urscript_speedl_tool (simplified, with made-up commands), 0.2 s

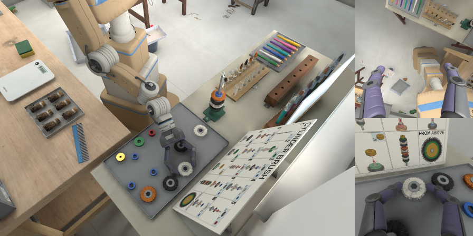R 31 788 310, 41 50 -77, -88 0 -47, 50, tips 0 -33 146, 0 33 146. L 197 325 1037, 0 100 0, -37 0 -93, 126, tips 0 75 146, 0 -74 147. Base. Camera 804, 0 83 55, 100 -1 0

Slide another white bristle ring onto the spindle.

right: speedl(in_tool([0.046, -0.001, -0.027, 0.00, 0.00, 0.00]), a=5)
right: rq_move(185)
right: set_thumb([0.000, 0.000, 0.000])
right: set_index([0.000, 0.000, 0.000])
left: speedl(in_tool([0.001, 0.002, 0.000, 0.00, 0.00, 0.00]), a=5)
left: rq_move(0)
left: set_thumb([0.000, 0.000, 0.000])
left: set_index([0.000, 0.000, 0.000])
set_base([0.000, 0.000, 0.00])
